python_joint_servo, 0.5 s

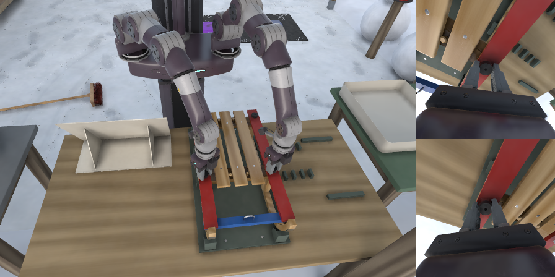R joints -28 67 12 59 0 43 -8, 523 53 178, 0 0 -100, -59 81 0, 28. L joints 15 49 38 53 0 39 8, 525 314 181, 0 0 -100, -39 92 0, 29. Torso joints 853. Base. Camera 1081 -28 994, -66 10 -74, 12 99 3
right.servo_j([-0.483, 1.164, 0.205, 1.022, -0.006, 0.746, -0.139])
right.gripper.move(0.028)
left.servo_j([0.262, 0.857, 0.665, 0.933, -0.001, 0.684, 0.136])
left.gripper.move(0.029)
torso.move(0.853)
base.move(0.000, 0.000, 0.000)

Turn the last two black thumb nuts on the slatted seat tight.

right.servo_j([-0.483, 1.159, 0.217, 1.014, -0.011, 0.743, 1.063])
right.gripper.move(0.020)
left.servo_j([0.264, 0.859, 0.656, 0.947, 0.002, 0.679, -1.063])
left.gripper.move(0.020)
